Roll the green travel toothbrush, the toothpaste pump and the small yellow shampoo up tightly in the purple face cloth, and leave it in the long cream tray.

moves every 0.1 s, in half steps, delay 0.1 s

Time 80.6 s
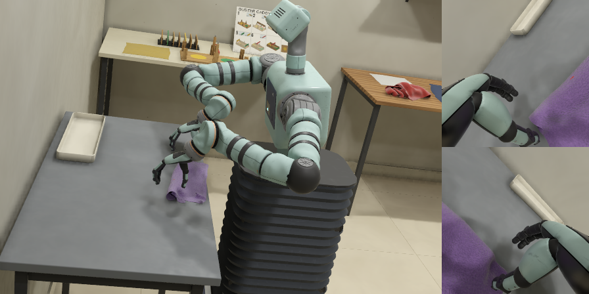C523 R501690683499600500400499508061t513503605i518576606m503576605e498646751 L495689620499600500600501493062t512498604i518423605m503423605e580648576

hold
hold
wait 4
R511506507e494462497 L511506507
R519516514500498502500e491430491 L521516510
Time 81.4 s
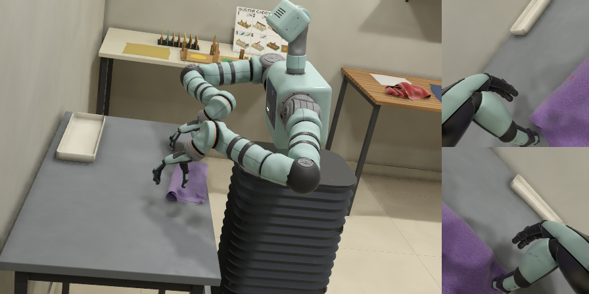C523 R501690683499600500400499508061t513503605i518576606m503576605e498646751 L495689620499600500600501493062t512498604i518423605m503423605e580648576

R522522516e497424486 L523522510
R519526514e504420476 L521528512500500502500
R511528509e506452477 L515530509
R505526506e503496490 L506528503
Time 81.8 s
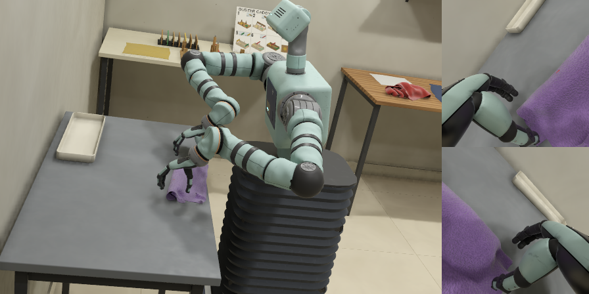C523 R505695686498600500400498507061t513503605i518576606m503576605e497629747 L500695622499600500600501493062t512498604i518423605m503423605e584652576

R500520504e500514498 L500520502
R500516502e500516500 L500514502
R502508502 L502506502
Rt500499500
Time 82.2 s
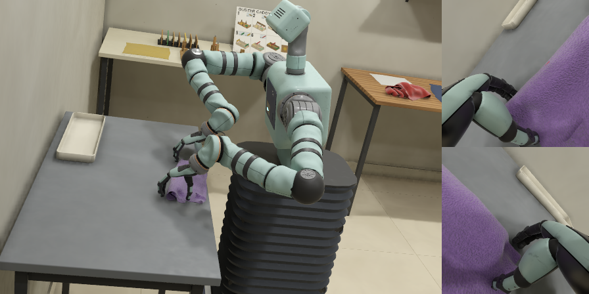C523 R505701686499600500400499507061t513503605i518576606m503576605e497629746 L500700622499600500600501493062t512498604i518423605m503423605e585656577

hold
Rt500501500i500499500m500497500 Lt500497500i500502500m500503500
Rt500504500i500497500m500495500 Lt500495500i500504500m500505500
Rt500503500m500495500 Lt500495500i500504500m500505500
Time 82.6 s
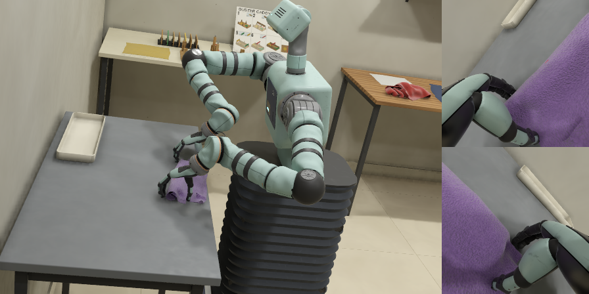C523 R505701686499600500400499507061t513502605i518576606m503576605e497629746 L500701622498600500600502493062t512498604i518423605m503424605e585656578

Rt500504500i500497500m500495500 Lt500495500i500504500m500505500
Rt500504500i500497500m500495500 Lt500495500i500504500m500505500
Rt500504500i500497500m500495500 Lt500495500i500505500m500505500
Rt500504500i500497500m500495500 Lt500495500i500505500m500505500
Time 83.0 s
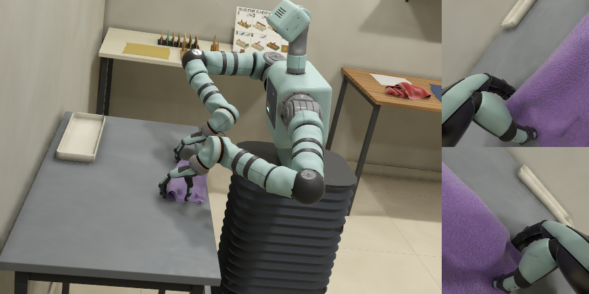C523 R505701686499600500400499507054t513504605i518572606m503570605e497629746 L500701622499600500600501493051t512493604i517428605m503430605e585656578

Rt500505500i500496500m500495500 Lt500495500i500505500m500505500
Rm500495500 Lt500496500i500505500m500505500
Rt500505500i500496500m500495500 Lt500496500i500505500m500505500
Rt500505500i500495500m500495500 Lt500496500i500505500m500505500
